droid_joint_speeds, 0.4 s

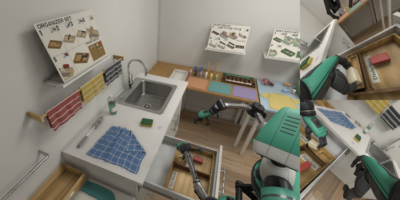R joints 110 80 -77 120 -97 74 -149, 505 -281 226, 0 1 -100, 98 19 0, 39, tips 15 9 116, 15 84 117, 6 43 74, -10 40 66, -22 39 59. L joints 89 22 -70 82 86 -67 -19, 567 -52 110, 0 1 -100, -28 96 1, 46, tips 15 -16 125, 24 -76 125, 6 -76 126, -10 -43 56, -22 -42 51. Torso joints 166. Base. Camera 486 764 1164, 31 -74 -59, -92 -40 1

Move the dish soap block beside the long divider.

[0.00, 0.00, 0.00, 0.00, 0.00, 0.00, 0.00, 0.58, 0.000, 0.000, 0.000, 0.000, 0.000, 0.000, 0.000, 0.000, 0.000, 0.000, 0.000, 0.000, 0.000, 0.000, 0.000, -0.01, -0.22, 0.06, -0.51, 0.29, -0.18, -0.80, 0.68, 0.000, 0.000, 0.000, 0.000, 0.000, 0.000, 0.000, 0.000, 0.000, 0.000, 0.000, 0.000, 0.000, 0.000, 0.000, 0.001, 0.000, 0.000, 0.000]
